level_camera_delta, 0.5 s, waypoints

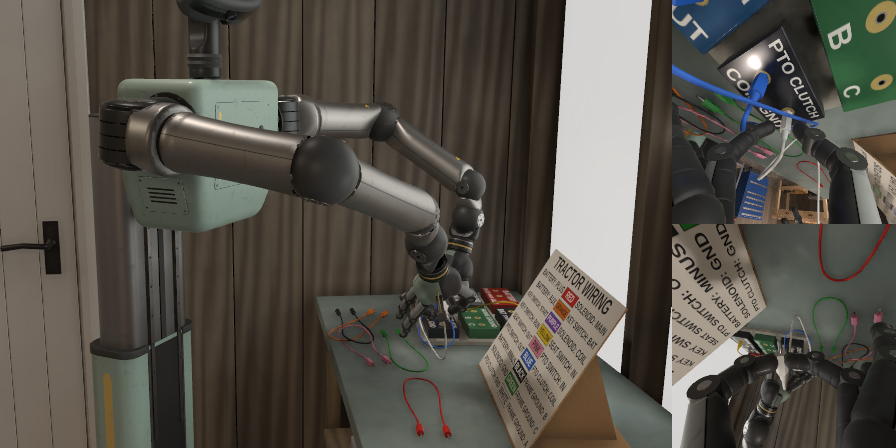R 225 458 1428, 26 77 58, -96 27 7, 5, tips 0 -15 129, 23 91 138, 0 8 131, -23 91 138. L 257 534 1686, -27 93 -26, 83 8 -56, 18, tips 0 19 145, 23 -103 129, 0 -17 146, -23 -98 133. Base. Camera 606, 0 19 98, 100 -1 0

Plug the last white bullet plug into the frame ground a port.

R500500500500500500495t500502499i500500500m500496498r500500500 L501500500500500500490t500495500i500500500m500505500r500496496
